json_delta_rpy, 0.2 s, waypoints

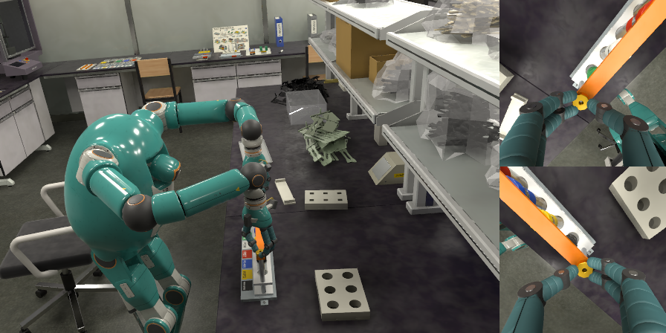R 539 -323 969, 0 0 -100, 87 -49 0, 12, tips 0 -15 144, 12 14 145, -12 15 145. L 471 21 970, 0 0 -100, -68 -73 0, 12, tips 0 15 143, 12 -16 145, -12 -13 145. Base. Camera 764 -1328 1702, -20 89 -42, 98 19 -8

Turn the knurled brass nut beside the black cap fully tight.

{"right": {"position": {"x": 0.8, "y": -0.4, "z": 1.2}, "rotation": {"roll": 0.0, "pitch": 0.0, "yaw": -20.7}, "grip": 0.00, "thumb": {"thumb_x": 0.0, "thumb_y": 29.9, "thumb_z": -17.0}, "index": {"index_x": 0.0, "index_y": -23.0, "index_z": -10.0}, "middle": {"middle_x": 0.0, "middle_y": -25.0, "middle_z": -11.0}}, "left": {"position": {"x": 0.6, "y": 0.5, "z": 0.7}, "rotation": {"roll": 0.0, "pitch": 0.0, "yaw": -20.7}, "grip": 0.00, "thumb": {"thumb_x": 0.0, "thumb_y": -26.9, "thumb_z": -15.5}, "index": {"index_x": 0.0, "index_y": 23.5, "index_z": -11.0}, "middle": {"middle_x": 0.0, "middle_y": 18.6, "middle_z": -8.5}}, "base": {"forward": 0.1, "left": 0.0, "turn_left": 0.0}}
